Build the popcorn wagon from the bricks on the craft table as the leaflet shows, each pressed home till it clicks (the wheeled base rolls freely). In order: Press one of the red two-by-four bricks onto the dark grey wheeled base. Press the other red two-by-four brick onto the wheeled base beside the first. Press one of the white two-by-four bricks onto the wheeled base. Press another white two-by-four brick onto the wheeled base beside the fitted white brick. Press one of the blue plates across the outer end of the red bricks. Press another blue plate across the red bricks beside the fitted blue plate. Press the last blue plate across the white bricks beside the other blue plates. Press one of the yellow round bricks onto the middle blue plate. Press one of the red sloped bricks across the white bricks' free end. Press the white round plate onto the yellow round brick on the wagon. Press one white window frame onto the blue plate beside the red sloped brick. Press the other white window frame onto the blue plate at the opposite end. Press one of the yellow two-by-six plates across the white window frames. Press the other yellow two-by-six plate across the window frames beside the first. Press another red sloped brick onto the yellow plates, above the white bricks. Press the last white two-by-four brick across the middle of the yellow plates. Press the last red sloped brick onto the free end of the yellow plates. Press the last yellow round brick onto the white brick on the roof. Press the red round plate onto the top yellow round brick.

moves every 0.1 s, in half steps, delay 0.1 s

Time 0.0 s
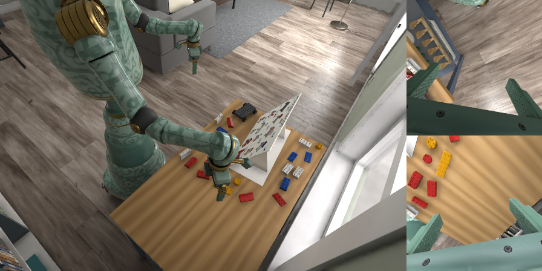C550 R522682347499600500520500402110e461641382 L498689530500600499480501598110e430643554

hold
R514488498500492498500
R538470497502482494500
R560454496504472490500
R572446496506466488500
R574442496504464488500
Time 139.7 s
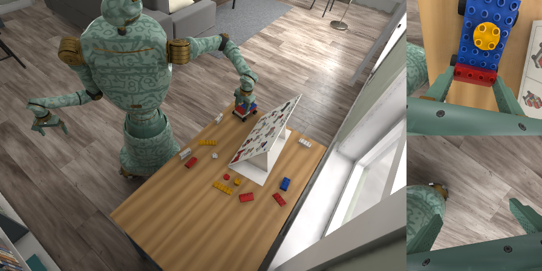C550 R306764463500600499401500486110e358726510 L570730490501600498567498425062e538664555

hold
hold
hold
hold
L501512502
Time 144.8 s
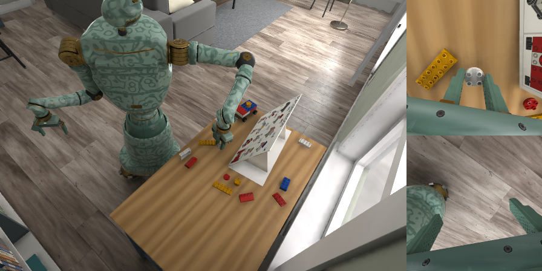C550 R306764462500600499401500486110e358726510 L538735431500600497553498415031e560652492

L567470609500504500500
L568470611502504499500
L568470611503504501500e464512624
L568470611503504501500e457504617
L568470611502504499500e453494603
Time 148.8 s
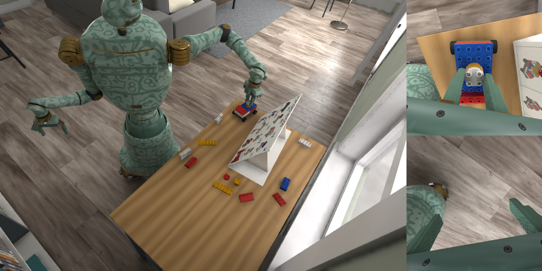C550 R306764462500600499401500486110e358726510 L582726501501600498545498411031e538652557

L500500500500500500510
hold
hold
hold
L498496501
L494478499500504500500
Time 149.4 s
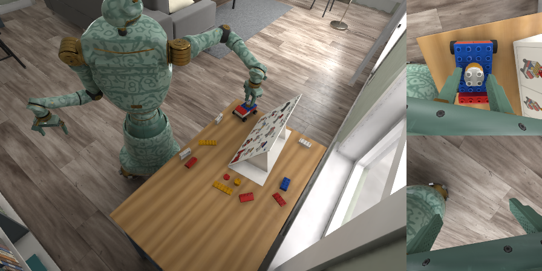C550 R306764462500600499401500486110e358726510 L582726501501600498545498411041e538653557

L486462493500510500500
L457472478500530500500
L426496465500550500537e494490506
L409512457500564500500e498496501
L404516453500568500500e506496494
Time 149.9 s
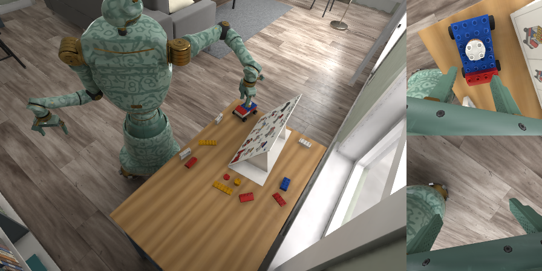C550 R306764462500600499401500486110e358726510 L571721495501600499521498402071e537649558

L402516452500568500500e513494487
L403514454499566503500e520494480
L407514456499566503500e528494470
L413516459500560500500e532496462
L433520467500546500500e530502466
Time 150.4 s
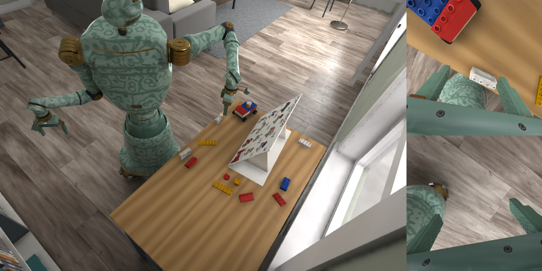C550 R306764462500600499401500486110e358726510 L546725484501600499461499408078e541648554

L456522481499530503500
L479514490498514501500
hold
L500500500500500500500
hold
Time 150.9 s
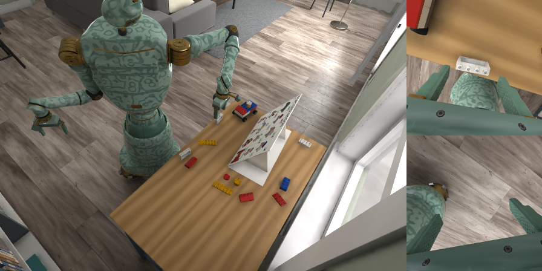C550 R306764462500600499401500486110e358726510 L538729480501600498445499417078e546648548

L501504502
L499520503
L501538504498498501500
L501550504
L499550503
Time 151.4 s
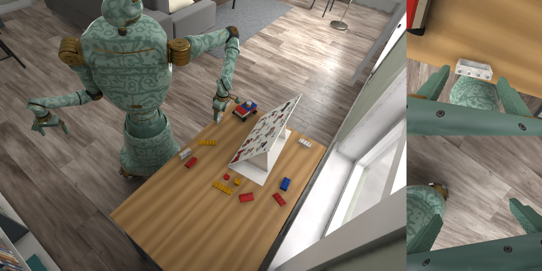C550 R306764462500600499401500486110e358726510 L539735480501600498446499416078e546649547

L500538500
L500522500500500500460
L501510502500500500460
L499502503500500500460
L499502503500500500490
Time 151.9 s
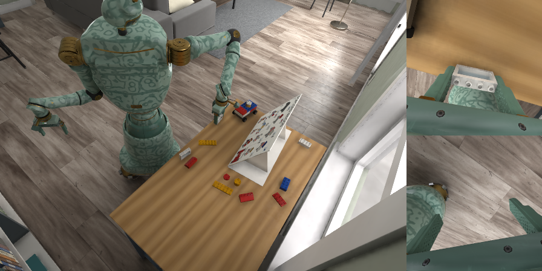C550 R306764462500600499401500486110e358726510 L539742480501600498445499416063e549651544

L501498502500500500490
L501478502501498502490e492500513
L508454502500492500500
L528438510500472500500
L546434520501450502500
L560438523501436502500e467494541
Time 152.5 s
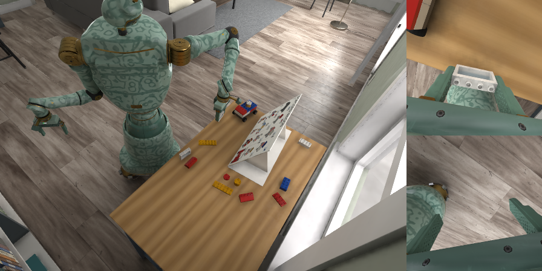C550 R306764462500600499401500486110e358726510 L541734481501600498453499412063e545650549

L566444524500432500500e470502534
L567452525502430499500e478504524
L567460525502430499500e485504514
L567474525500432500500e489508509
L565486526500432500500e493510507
